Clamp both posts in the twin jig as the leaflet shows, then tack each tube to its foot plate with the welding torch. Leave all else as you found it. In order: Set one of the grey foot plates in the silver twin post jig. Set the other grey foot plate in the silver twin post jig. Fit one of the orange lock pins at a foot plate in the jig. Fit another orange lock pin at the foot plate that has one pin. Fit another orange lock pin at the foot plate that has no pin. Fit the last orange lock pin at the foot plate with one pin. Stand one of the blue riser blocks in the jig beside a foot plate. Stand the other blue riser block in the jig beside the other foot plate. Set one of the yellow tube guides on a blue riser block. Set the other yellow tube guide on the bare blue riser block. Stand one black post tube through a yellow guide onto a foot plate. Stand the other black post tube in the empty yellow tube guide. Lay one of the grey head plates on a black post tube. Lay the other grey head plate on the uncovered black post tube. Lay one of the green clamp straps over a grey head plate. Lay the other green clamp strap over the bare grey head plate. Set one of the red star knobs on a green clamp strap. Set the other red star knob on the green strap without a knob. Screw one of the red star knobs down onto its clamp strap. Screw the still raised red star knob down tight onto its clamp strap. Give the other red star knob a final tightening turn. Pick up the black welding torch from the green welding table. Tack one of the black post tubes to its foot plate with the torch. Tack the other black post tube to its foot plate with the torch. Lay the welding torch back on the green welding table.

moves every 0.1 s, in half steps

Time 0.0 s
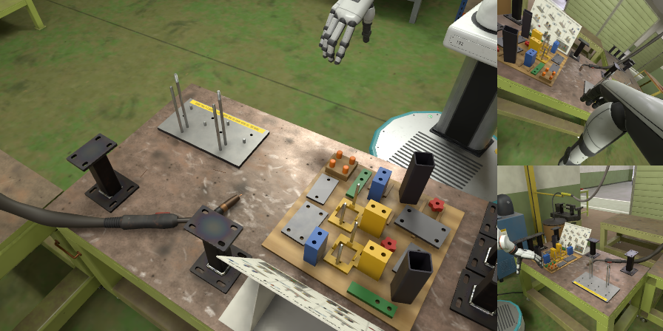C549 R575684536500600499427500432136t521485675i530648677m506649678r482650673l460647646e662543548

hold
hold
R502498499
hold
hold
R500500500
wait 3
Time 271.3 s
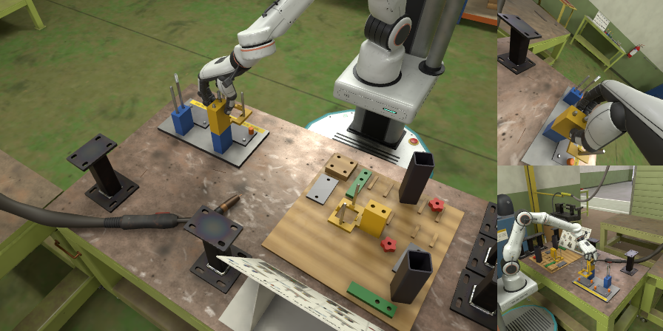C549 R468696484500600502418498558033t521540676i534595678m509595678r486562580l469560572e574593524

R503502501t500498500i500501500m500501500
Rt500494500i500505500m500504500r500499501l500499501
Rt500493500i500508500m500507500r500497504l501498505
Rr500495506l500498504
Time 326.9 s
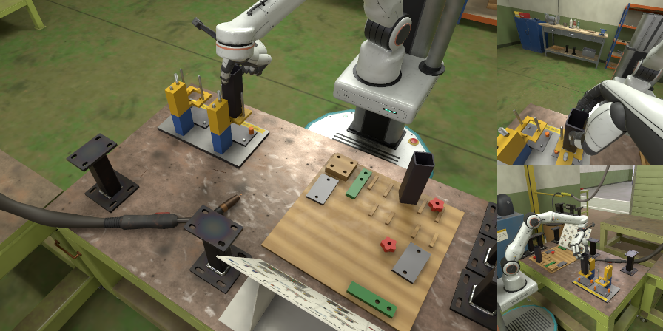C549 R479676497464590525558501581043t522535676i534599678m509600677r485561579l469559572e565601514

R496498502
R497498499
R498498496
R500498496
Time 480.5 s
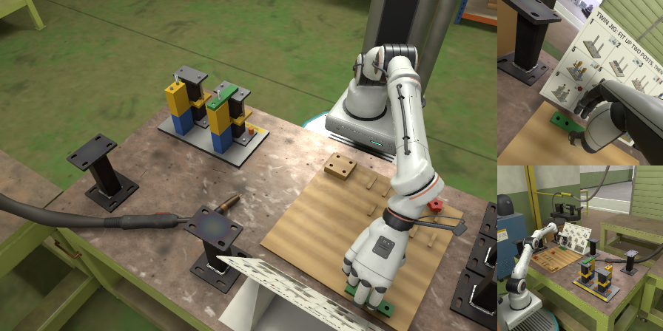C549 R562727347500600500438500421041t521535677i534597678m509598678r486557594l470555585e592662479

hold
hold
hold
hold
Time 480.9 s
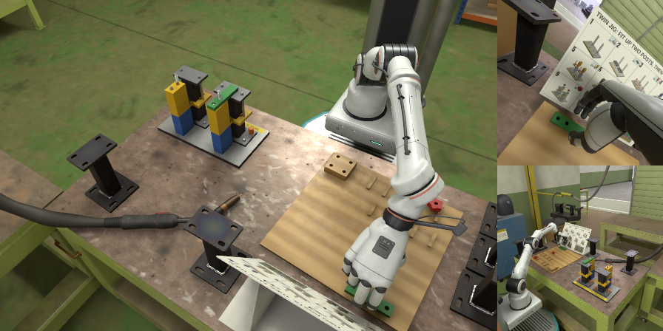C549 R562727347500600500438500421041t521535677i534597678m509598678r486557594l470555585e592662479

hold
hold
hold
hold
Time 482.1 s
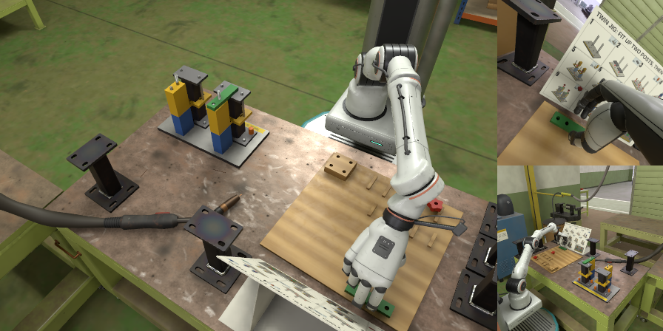C549 R562727347500600500438500421041t521535677i534597678m509598678r486557594l470555585e592662479

hold
hold
hold
hold
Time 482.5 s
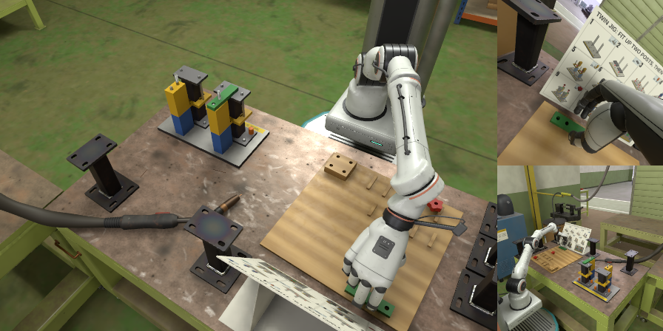C549 R562727347500600500438500421041t521535677i534597678m509598678r486557594l470555585e592662479

hold
hold
hold
hold
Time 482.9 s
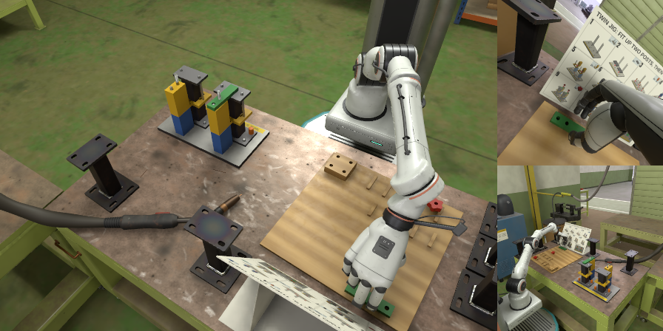C549 R562727347500600500438500421041t521535677i534597678m509598678r486557594l470555585e592662479

hold
hold
hold
hold
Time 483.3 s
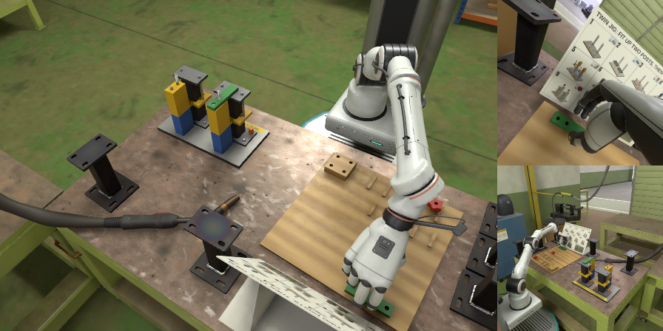C549 R562727347500600500438500421041t521535677i534597678m509598678r486557594l470555585e592662479

hold
R499512503500496500500
R498526501500494500500
R496534502
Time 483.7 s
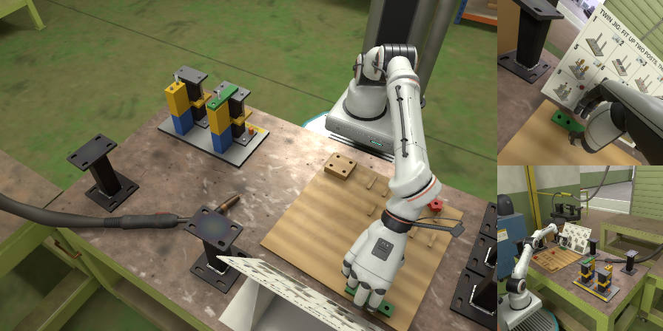C549 R562730347500600500440500420041t521535677i534597678m509598678r486557594l470555585e592662479

R498530501500498500500
R499526503
R501518502
R501508502
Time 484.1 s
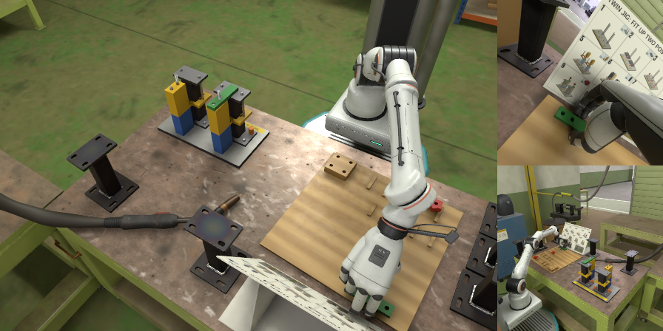C549 R562736347500600500441500419041t521535677i534597678m509598678r486557594l470555585e591662479

hold
hold
Rt501505500i500496500m500496500
Rt501506500i500495500m500495500
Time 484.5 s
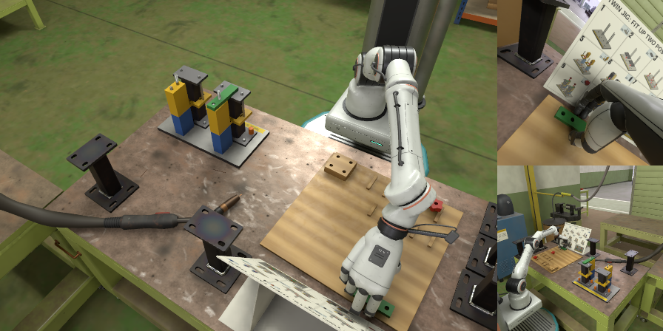C549 R562736347500600500441500419041t521535677i534597678m509598678r486557594l470555585e591663479

Ri500498500m500495500
Rt501508499i500499499m500495499
Rt500508499m500495500
Rm500499500
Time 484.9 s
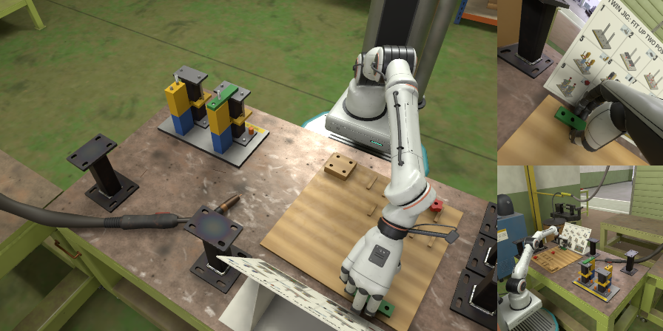C549 R562736347500600500441500419034t521538677i534595678m509592678r486557594l470555585e591663479

R496504506t501503499
R489504519t501507498i500498500m500498499r499500498l500500498
R481504529t501511497i499495499m500495498r500500496l501500496
R478504537t500511497i499495499m500494498r500500496l501501496
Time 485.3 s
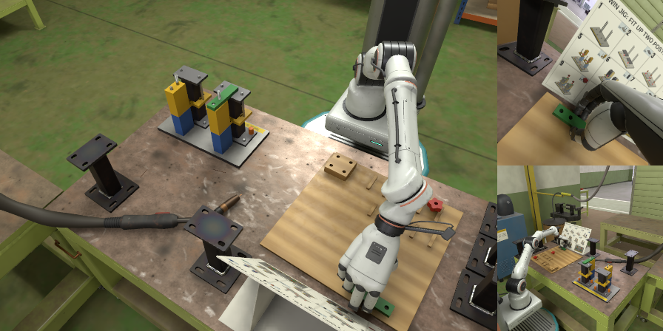C549 R560736350500600500441500419027t523544676i534594677m509591678r486557591l470555583e591660481

R476504538500502500500t499509498i499496499m500493498r500500496l501501496
R471502536r500500496l501501496
R468502534i500496499r500501496
R467502532t498508498r500501496l500501497
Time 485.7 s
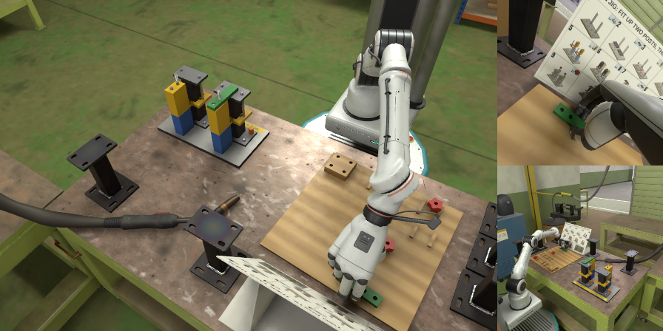C549 R555736357500600499440500420025t524545676i533593677m509591678r486557586l470557578e589654487

R467502532m499494498r499501496l500501497
R467502532
R466502530r499501497l500501497
R466502530
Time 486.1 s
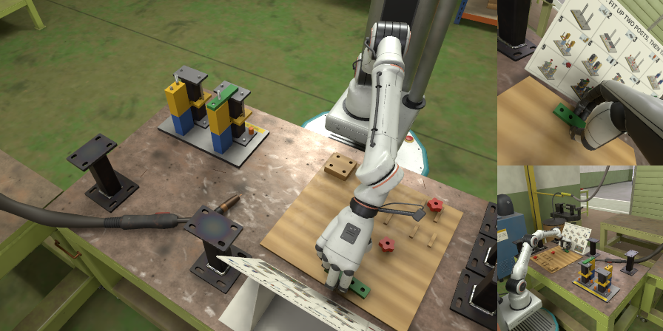C549 R548736362500600500440500420025t524545676i534593677m509590678r486558582l469558575e587651490

R467502532
R467502532t497508498r500502498l500501499
R465502533
R466502530
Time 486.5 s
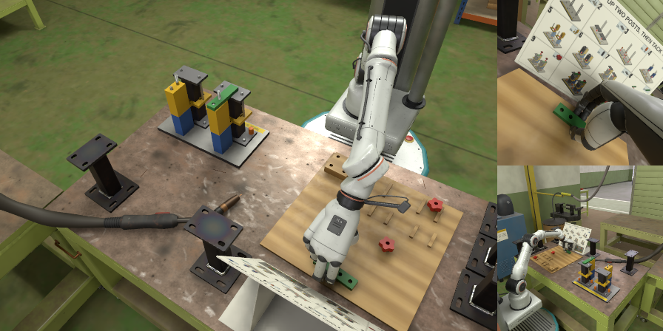C549 R541736368500600500440500420025t524545676i534593677m509590678r486560580l469559573e585648494

R466502530
R467502532
R465502533
R467502532
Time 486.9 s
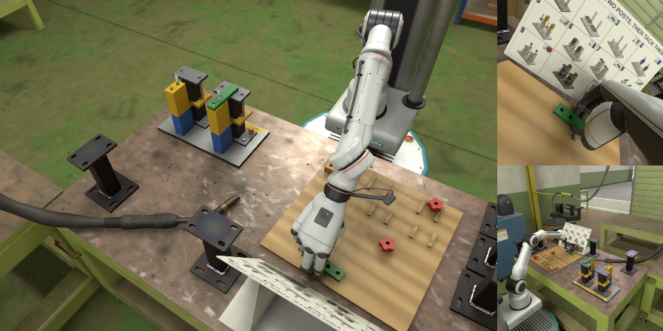C549 R534736374500600500440500420025t524545676i534593677m509590678r486560580l469560573e583646498

R468502529
R466502530
R467502532
R467502532
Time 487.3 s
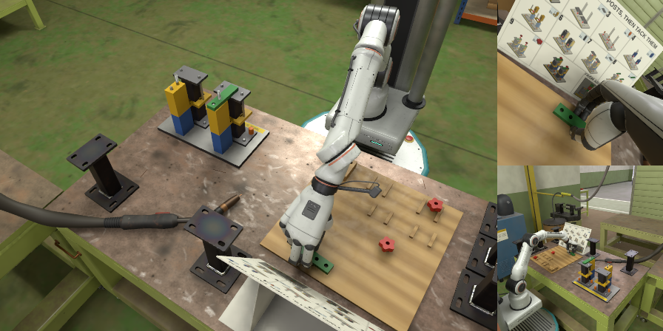C549 R528736379500600500440500420025t523545676i534593677m509590678r486560580l469560573e581644501

R468502531
R466502530
R466502530
R467502532
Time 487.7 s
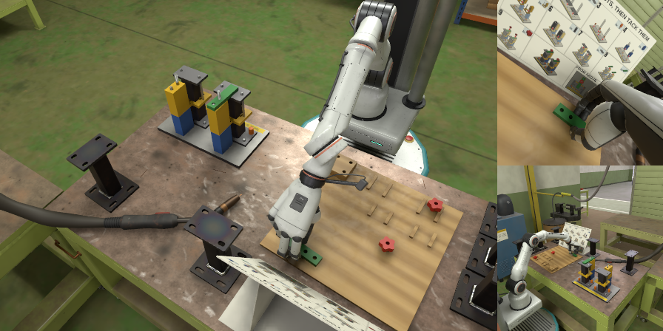C549 R521736385500600500440500420025t523545676i534593677m509590678r486560580l469560573e579643504

R468502531
R468502531
R467502532
R466502530
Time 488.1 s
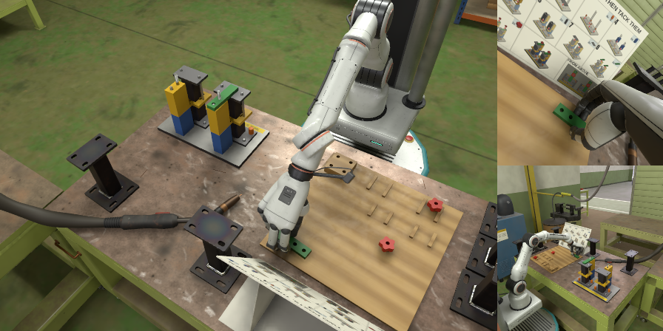C549 R515736390500600500440500420025t523545676i534593677m509590678r486560580l469560573e577642506

R466502530
R468502531
R468502531
R468502529t496508498r500502499
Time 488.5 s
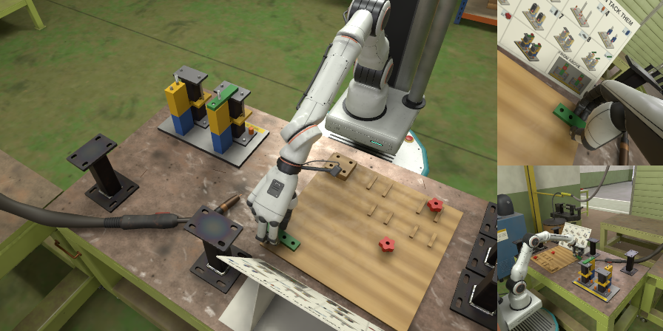C549 R507736396500600500440500420025t523545676i534593677m509590678r486560580l469560573e575641509

R469502528
R476502523
R478502520
R480502519
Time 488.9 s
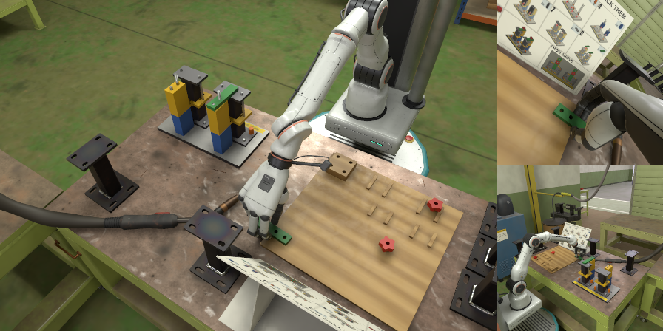C549 R502736400500600500440500420025t522545676i534593677m509591678r486562579l469560573e574641510

R481502516
R481500516
R485500514t500509498
R491500509t500510497m500492497
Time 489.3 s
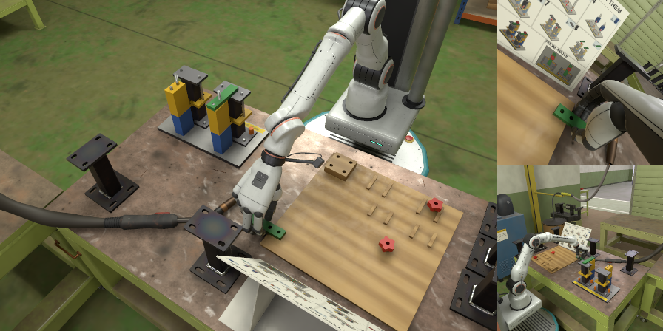C549 R498737403500600500440500420026t521544676i534592677m509591678r486562579l469560573e573641511

hold
hold
hold
hold
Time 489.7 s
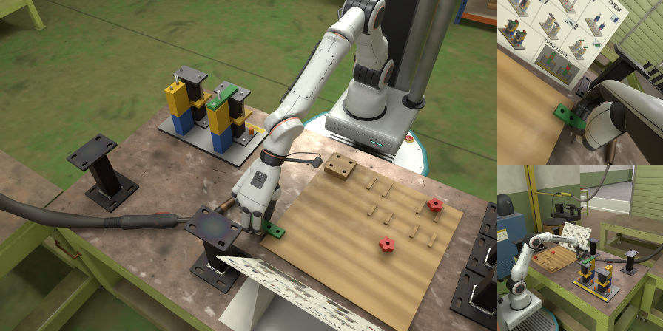C549 R498737403500600500440500420025t521544676i534592677m509591678r486562579l469560572e572641511

Rt501510498
R503496501
hold
hold
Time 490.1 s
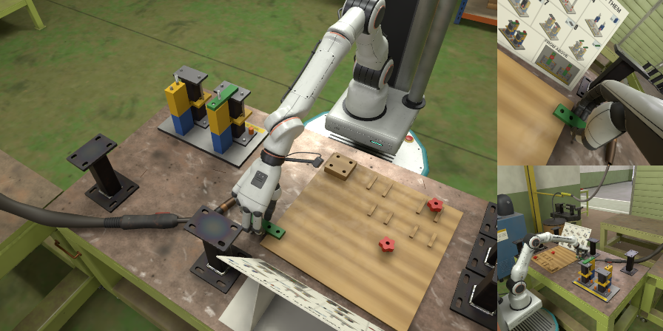C549 R498737403500600500440500420025t521545676i534592677m509591678r486562579l469560573e573641511

hold
hold
hold
Rt502510498i499497500
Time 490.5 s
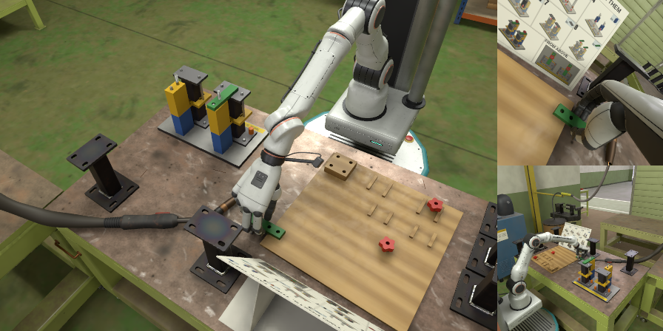C549 R498737403500600500440500420025t521545676i534592677m509591678r486562579l469560573e573641511

hold
hold
hold
hold
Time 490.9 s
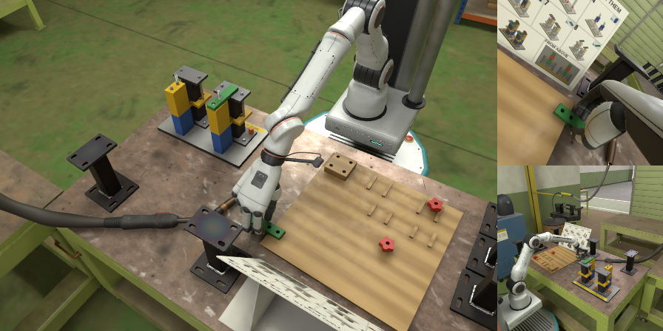C549 R498736403500600500440500420025t522544677i533592678m509590678r486562579l469560573e573641511

hold
hold
hold
hold
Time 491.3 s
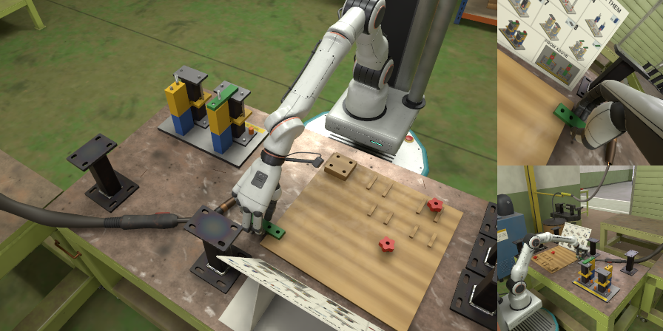C549 R498736403500600500440500420025t522544677i533592678m509590678r486562579l469560573e573641511

hold
hold
hold
hold
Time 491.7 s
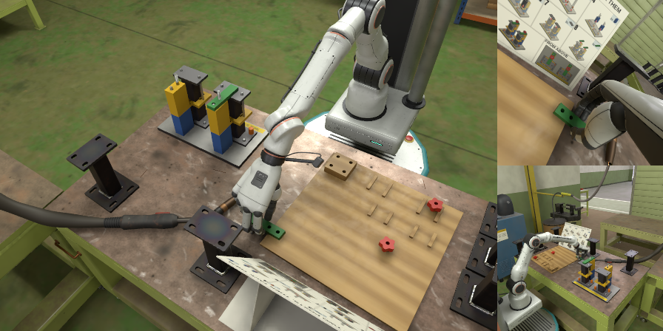C549 R498736403500600500440500420025t522544677i533592678m509590678r486562579l469560573e573641511

Rt502511497i500497499
hold
hold
hold
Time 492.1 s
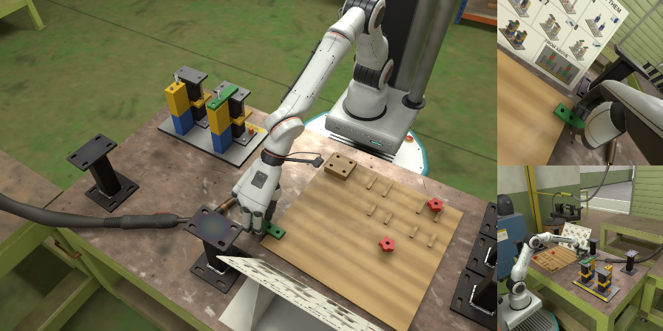C549 R498737403500600500440500420025t522544676i533592677m509590678r486562579l469560572e573641511

hold
Rt501507498i500498500m500495498
Rt500502500i500499500m500499500
Rt500499500i500501500m500501500
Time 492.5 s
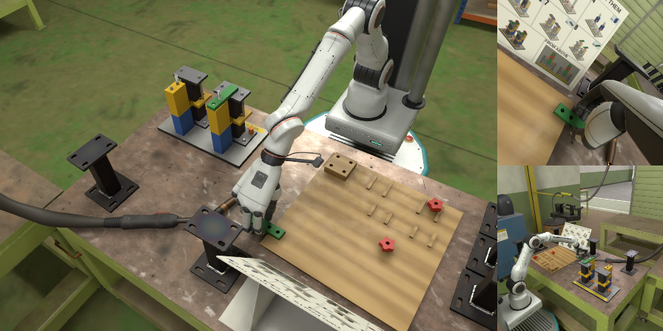C549 R498736403500600500440500420026t522544677i533592678m509590678r486562579l469560573e573641511

Rt500499500i500502500m500502500
Rt500498500i500502500m500502500
Rt500498500i500503500m500503500
Rt500493500i500505500m500506500r500499502l500499502
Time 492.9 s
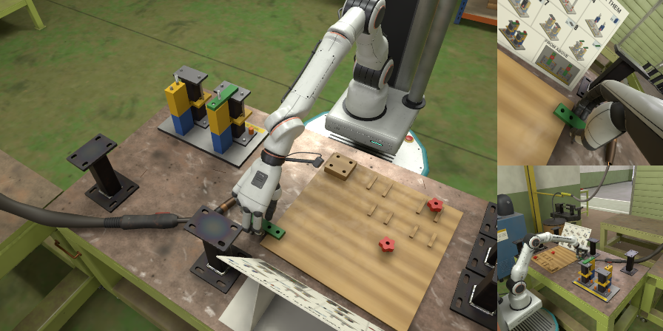C549 R498736403500600500440500420031t522542677i533595678m509593678r486562579l469560573e573641511

Ri500504500r500495505l501497507
Ri500501501m500503500r500499507l501498505
Rr500499505l502497505
Ri500499500r500499509l501498504
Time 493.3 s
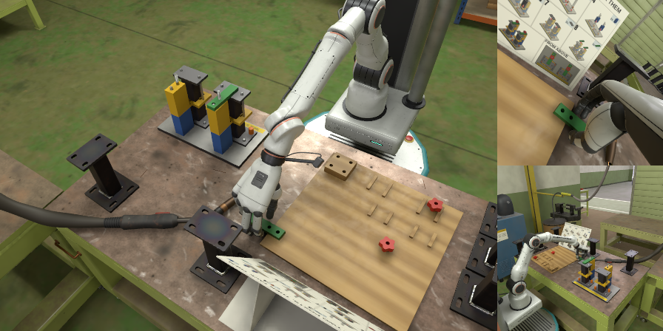C549 R498736403500600500440500420041t522536677i534598678m509598678r486559585l469557578e573641511

R502502499500504500500t499500500l501498504
R504506498500508500500r500498504
R504508498500508500500r500500502l500500502
R502504499500506500500l500501502
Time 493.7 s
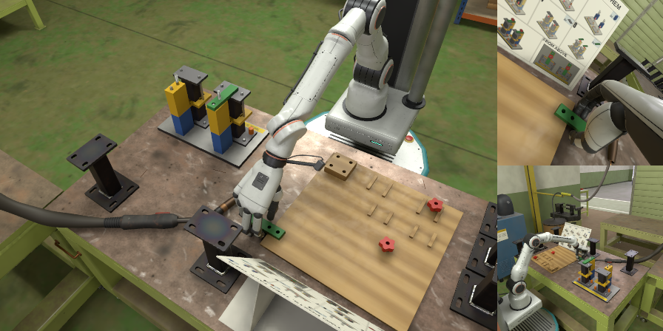C549 R499738403500600500437500422041t521535677i533597678m509598678r486556593l470554583e573641511

R501502502
hold
hold
hold
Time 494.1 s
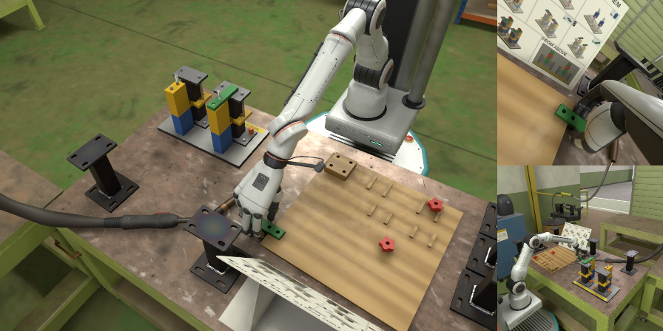C549 R499738403500600500436500423041t521536677i533597678m509598678r486557594l470555584e573641510

hold
Rm499500499
R501500502
hold
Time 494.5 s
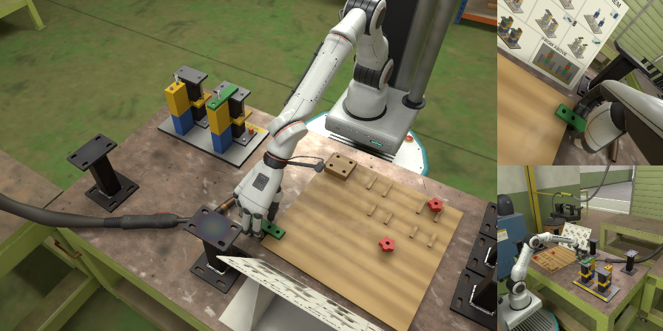C549 R499738403500600500436500423041t521536677i533597678m508598677r486557594l470555584e573641510

Rt500499500
Rm501500501
Rt501499500
Rt500503500i500498500m500498500
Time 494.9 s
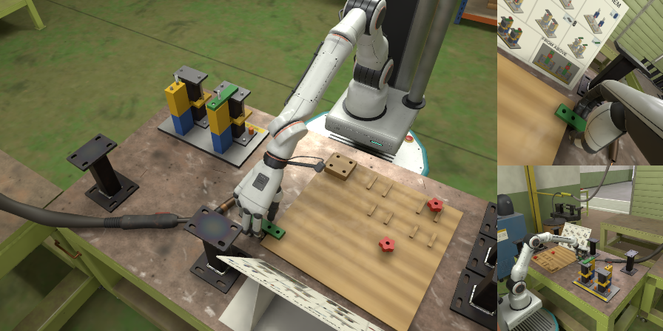C549 R499738403500600500436500423041t521535677i533597678m509598678r486557594l470555584e573641510

Rt500509500i500492500m500493500
Rt500512500i500488500m500488500
Rt501507498i500497499m500496499
Rt502521494i498491497m499491496r500501497l501501497
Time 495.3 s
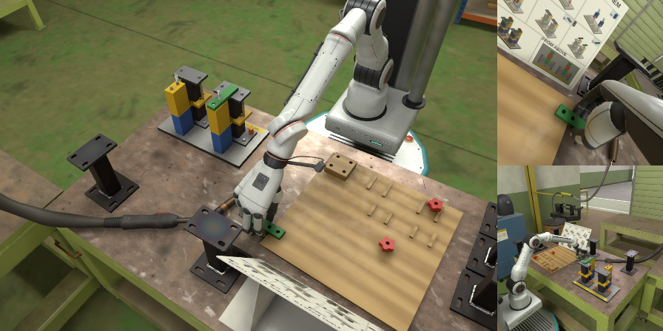C549 R499738403500600500436500423027t521542677i534590678m509590679r486557594l470555584e573641510

Rt504535486i497485494m499485492r500500496l501501496
R499498503t504538485i497481494m499482492r500500496
R499484503t504537485i498480493m499481492r499500496l501501496
R499472503r499500496
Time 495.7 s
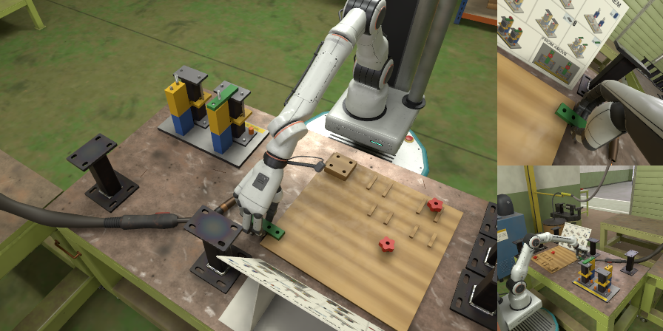C549 R499738403500600500436500423023t522546675i533591677m509591677r486557590l470556580e573641511

R500464500r500501496l500501497
R500468500r500501496l500501497
R500478500
Rr500501496l500501497
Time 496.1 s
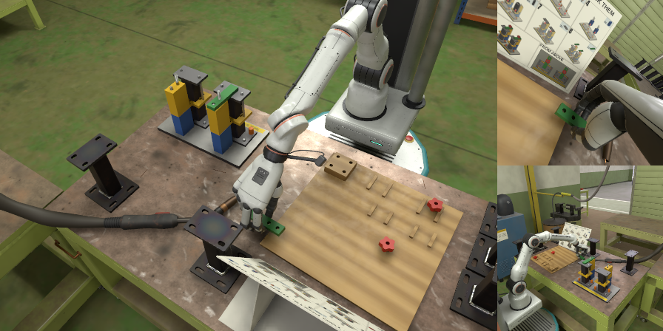C549 R499732403500600500436500423023t522546676i534591677m509591677r486558584l469558576e574640512

R501496502
Rr500501497l500501497
hold
Rr499502498
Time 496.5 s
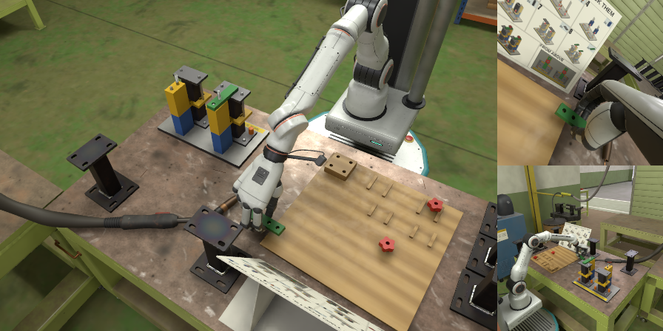C549 R499732403500600500436500423023t522546676i534591677m509591677r486559580l469559573e574640512

hold
hold
hold
hold
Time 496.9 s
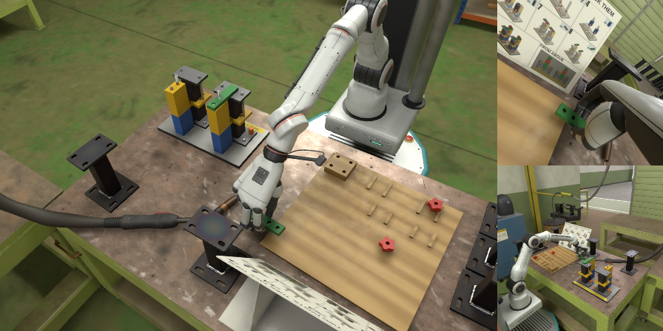C549 R499732403500600500436500423023t522546676i534591677m509591677r486560580l469559572e574640512

hold
hold
hold
hold
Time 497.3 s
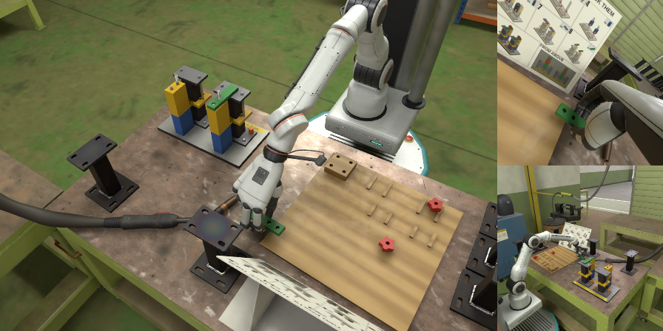C549 R499732403500600500436500423023t522546676i534591677m509591677r486560580l469559572e574640512

hold
hold
hold
hold
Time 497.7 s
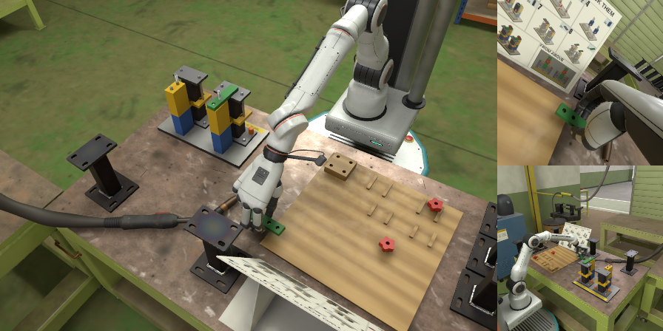C549 R499732403500600500436500423023t522546676i534591677m509591677r486560580l469559572e574640512

hold
hold
hold
Rt503536485
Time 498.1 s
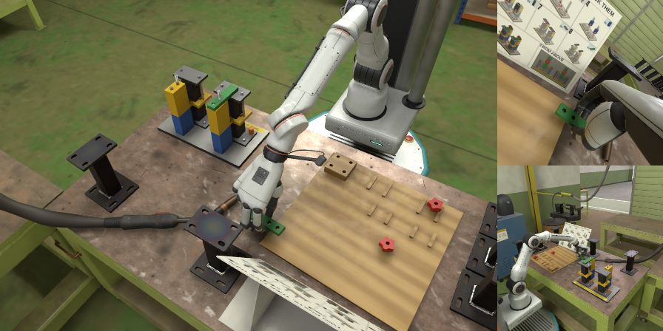C549 R499732403500600500436500423023t522546676i534591677m509591677r486560580l469559572e574640512

hold
hold
hold
hold
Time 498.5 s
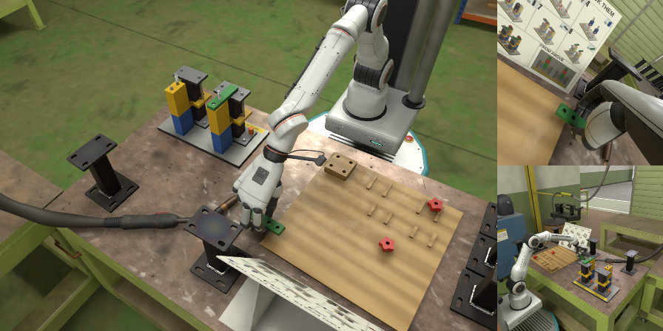C549 R499732403500600500436500423023t521546675i534591677m509591677r486560580l469559572e574640512

R491484513500504500500
R482472527501510502500
R471456541501516502500
R465448551503520501500
